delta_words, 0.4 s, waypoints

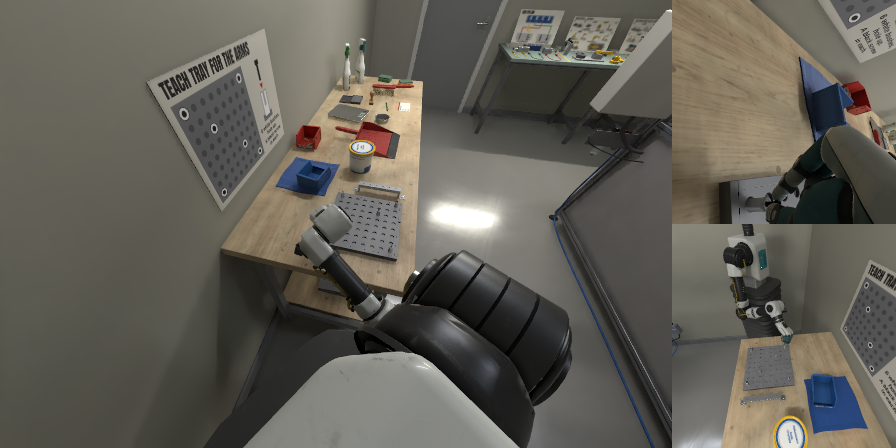R -29 582 455, 26 94 23, -58 -4 81, 0, tips 15 38 125, 16 56 126, 7 44 69, -10 40 62, -22 39 56. Base. Head -43 50. Camera 1542, 0 77 64, 100 0 0

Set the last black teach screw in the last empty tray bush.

R down 2 open 5t500493500i499507500m500500501r500500500l500500501 B500500500
